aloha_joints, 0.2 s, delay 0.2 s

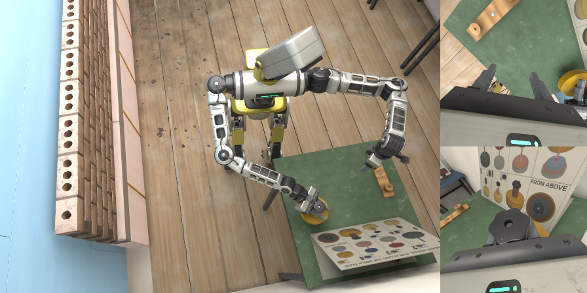R joints 69 1 -82 65 -132 23 22, 586 199 117, 53 75 -40, 82 -57 0, 36. L joints 108 75 -94 101 -83 102 -106, 402 398 201, -1 0 -100, 74 -67 -1, 72. Torso joints 417. Base. Camera 783 -217 1401, -39 -1 -92, 6 100 -3
[1.882, 1.311, -1.645, 1.764, -1.449, 1.784, -1.848, 0.66, 1.210, 0.012, -1.430, 1.137, -2.303, 0.404, 0.381, 0.33, 0.417, 0.000, 0.000, 0.000]

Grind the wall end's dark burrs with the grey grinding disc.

[1.883, 1.314, -1.644, 1.770, -1.449, 1.784, -1.846, 0.66, 1.172, 0.000, -1.446, 1.099, -2.308, 0.368, 0.353, 0.24, 0.418, 0.000, 0.000, 0.000]
